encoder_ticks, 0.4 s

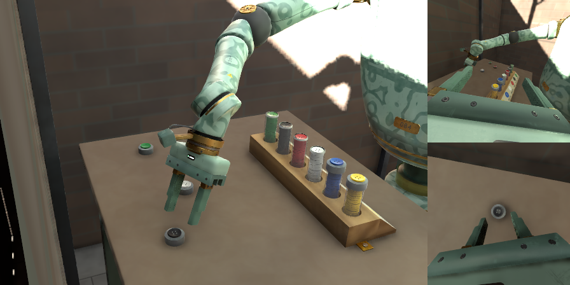R joints 78 18 -92 57 -134 62 21, 665 -134 54, 43 8 -90, 18 -98 0, 52. L joints 4 53 0 117 -67 73 -98, 380 201 269, 14 -99 -7, -99 -13 -10, 110. Torso joints 359. Base. Camera 1056 435 562, -56 -69 -46, -78 62 2
2934,2252,1006,2697,528,2755,2287,52,2092,2650,2050,3382,1280,2882,934,110,359,0,0,2048

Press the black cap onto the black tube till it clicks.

2920,2225,1012,2644,539,2734,2266,52,2093,2650,2050,3381,1280,2882,934,110,359,0,0,2048
